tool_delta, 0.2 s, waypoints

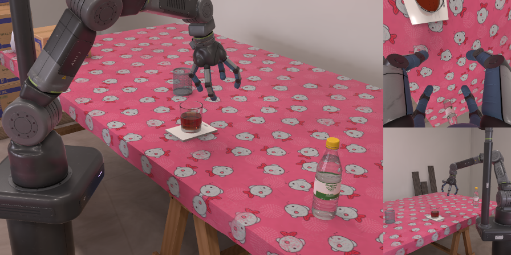R 84 549 1515, 27 95 14, 92 -22 -32, 101, tips 0 -58 146, 59 0 147, 0 59 147, -58 0 147. Camera 770, 0 41 91, 100 -1 0

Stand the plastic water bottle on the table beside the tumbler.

R420604485493494523501t500500500i500500500m500500500r500500500
